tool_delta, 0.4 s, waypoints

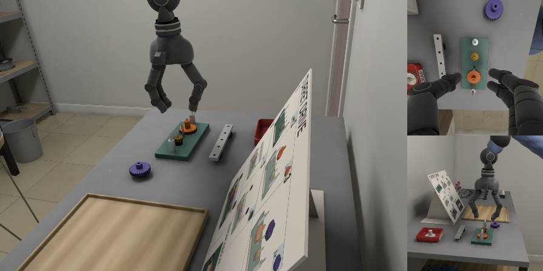R -94 347 818, 1 100 -1, -94 1 33, 56, tips 0 -40 177, 15 38 178, -15 38 178. Base. Camera 1282, -4 48 88, 100 8 0

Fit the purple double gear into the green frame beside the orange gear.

R659538527499500500502t500499500i500501500m500502500 B500500500
